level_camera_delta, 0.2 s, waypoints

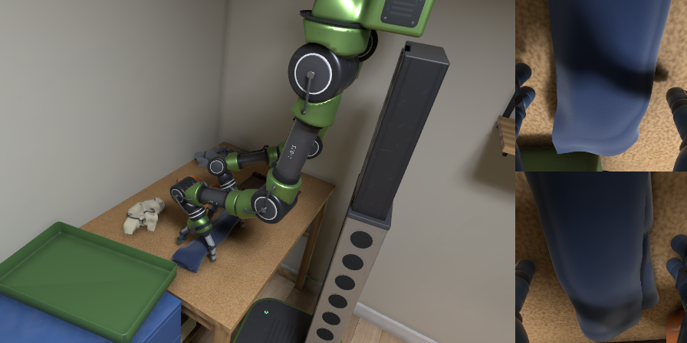R -6 904 1083, -1 100 1, -87 -2 50, 124, tips 0 -71 145, 12 70 146, -12 69 147. L -102 903 900, -4 100 3, 87 5 -49, 124, tips 0 71 145, 12 -70 146, -12 -70 146. Base. Camera 939, 7 52 85, 99 -13 0

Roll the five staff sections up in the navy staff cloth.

R501500499499500500499t500500500i500500500m500500500 L499500500499501499501t500500500i500500500m500501500 B500500500
